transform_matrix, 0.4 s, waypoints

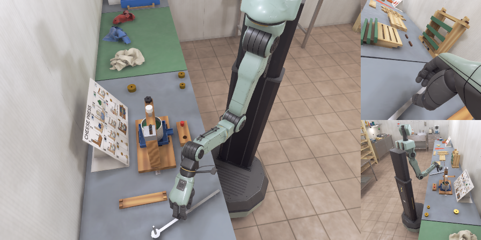R 656 -74 920, 17 13 -98, 98 -9 16, 30, tips 19 32 149, 30 81 151, 8 81 150, -13 48 80. Base. Camera 1022 106 1969, -59 -30 -75, -42 91 -3
matrix: 0.070 0.982 0.173 0.656 0.988 -0.093 0.126 -0.074 0.140 0.162 -0.977 0.920; gripper: 0.030; thumb: 0.019 0.032 0.149; index: 0.030 0.081 0.151; middle: 0.008 0.081 0.150; ring: -0.013 0.048 0.080
base: 0.000 0.000 0.000

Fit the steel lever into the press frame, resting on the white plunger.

matrix: -0.364 0.927 0.094 0.657 0.929 0.354 0.108 -0.077 0.067 0.127 -0.990 0.920; gripper: 0.031
